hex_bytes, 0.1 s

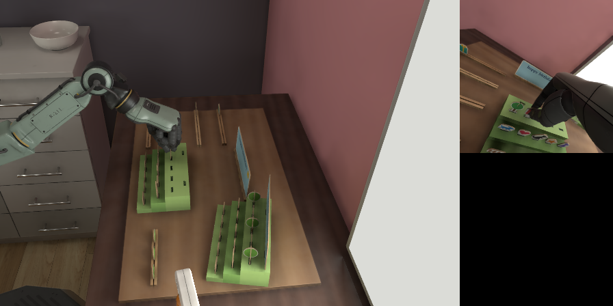R -142 694 882, 13 99 2, 99 -13 -8, 0, tips 19 49 148, 22 65 150, 8 54 76, -13 52 67. Base. Camera 797, 2 63 78, 100 -3 0

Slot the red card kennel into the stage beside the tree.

7FF7FE81D800800800FFF800800800800800800800800800800800800800800800
